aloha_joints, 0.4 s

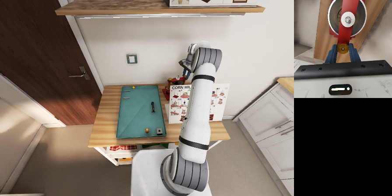R joints 17 52 63 0 66 -133, 720 -202 1058, 0 0 -100, 90 43 0, 30. Torso joints 610. Base. Head -2 50. Camera 1 147 1638, 65 -2 -76, -4 -100 0
[0.296, 0.901, 1.092, -0.003, 1.151, -2.315, 0.28, 0.610, 0.000, 0.000, 0.000, -0.037, 0.867]

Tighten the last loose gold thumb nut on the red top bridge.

[0.296, 0.903, 1.089, -0.002, 1.153, -2.057, 0.00, 0.610, 0.000, 0.000, 0.000, -0.038, 0.867]
